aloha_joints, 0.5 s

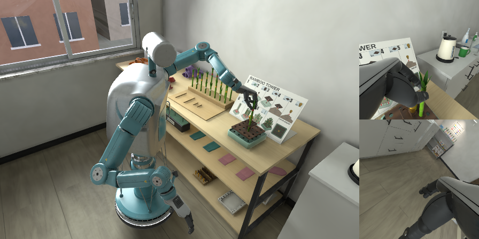R joints -23 30 40 131 28 -79 28, 324 -502 -2, -1 -1 -100, 82 -58 0, 96, tips 15 -12 123, 21 106 124, 4 106 125. L joints -55 144 64 104 51 -43 132, 642 85 234, 30 -63 -72, -91 -41 -1, 0, tips 16 -36 124, 16 -58 126, 7 -45 63. Torso joints 235. Base. Camera 372 -1024 879, -10 81 -57, 99 14 2
[-0.955, 2.516, 1.109, 1.809, 0.898, -0.756, 2.301, 0.00, 0.016, -0.036, 0.124, 0.016, -0.058, 0.126, 0.007, -0.045, 0.063, -0.397, 0.529, 0.697, 2.295, 0.492, -1.377, 0.497, 1.00, 0.015, -0.012, 0.123, 0.021, 0.106, 0.124, 0.004, 0.106, 0.125, 0.235, 0.000, 0.000, 0.000]

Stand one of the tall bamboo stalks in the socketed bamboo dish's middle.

[-0.964, 2.530, 1.102, 1.794, 0.904, -0.753, 2.295, 0.00, 0.019, -0.047, 0.120, 0.018, -0.047, 0.122, 0.007, -0.045, 0.062, -0.397, 0.529, 0.697, 2.295, 0.492, -1.376, 0.498, 1.00, 0.015, -0.012, 0.123, 0.021, 0.106, 0.124, 0.004, 0.106, 0.125, 0.235, 0.000, 0.000, 0.000]
